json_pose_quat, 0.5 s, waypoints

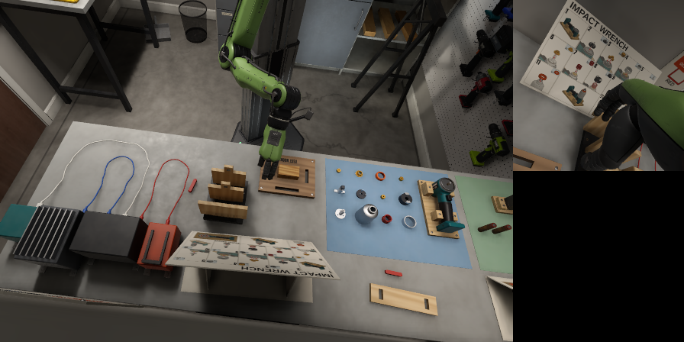R 521 -422 198, 4 -10 -99, 70 -70 10, 60, tips 15 9 125, 24 84 126, 6 84 125, -10 40 66. Base. Camera 827 -716 940, -37 29 -88, 50 86 7
{"arm": {"position": [0.521, -0.422, 0.198], "rotation": [0.055, 0.923, 0.382, 0.000], "gripper": 0.060, "thumb": [0.015, 0.009, 0.125], "index": [0.024, 0.084, 0.126], "middle": [0.006, 0.084, 0.125], "ring": [-0.010, 0.040, 0.066]}, "base": [0.000, 0.000, 0.000]}

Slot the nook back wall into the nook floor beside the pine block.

{"arm": {"position": [0.536, -0.579, 0.180], "rotation": [0.084, 0.890, 0.419, -0.159], "ring": [-0.010, 0.040, 0.067]}}
